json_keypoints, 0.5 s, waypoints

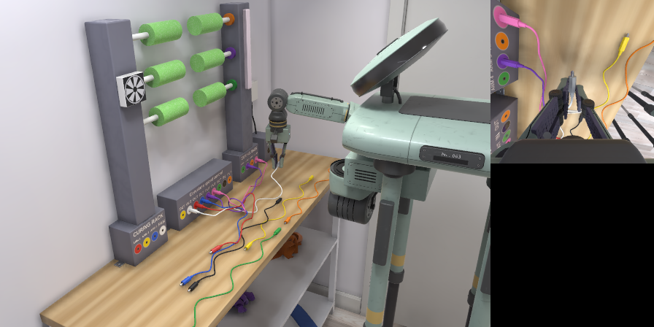R 587 -267 95, 1 -3 -100, -97 -24 0, 11. Base. Camera -65 1091 753, 46 -79 -40, -87 -49 -3
{"arm": {"points": [585.7, -264.1, 215.3, 602.2, -263.4, 95.4, 571.9, -270.9, 95.3]}, "base": [0.0, 0.0, 0.000]}

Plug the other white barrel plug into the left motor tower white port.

{"arm": {"points": [600.8, -65.4, 214.8, 610.6, -58.4, 95.0, 596.0, -72.1, 94.7]}}
